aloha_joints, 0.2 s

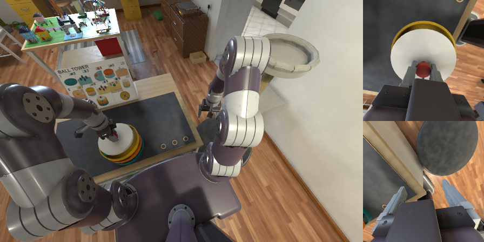R joints 24 14 28 114 0 23 0, 345 -317 921, 0 0 -100, -41 -91 0, 94. L joints 3 6 30 111 0 33 -88, 373 207 967, -1 0 -100, -100 -10 1, 36. Torso joints 711. Base. Camera 5 -24 1570, 48 -17 -86, -34 -94 0
[0.059, 0.106, 0.528, 1.937, -0.001, 0.578, -1.530, 0.38, 0.421, 0.252, 0.494, 1.991, -0.001, 0.404, -0.001, 1.00, 0.711, 0.000, 0.000, 0.000]

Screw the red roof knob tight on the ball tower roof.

[0.061, 0.102, 0.531, 1.942, 0.003, 0.566, -1.700, 0.00, 0.420, 0.252, 0.494, 1.991, -0.001, 0.404, 0.000, 1.00, 0.711, 0.000, 0.000, 0.000]
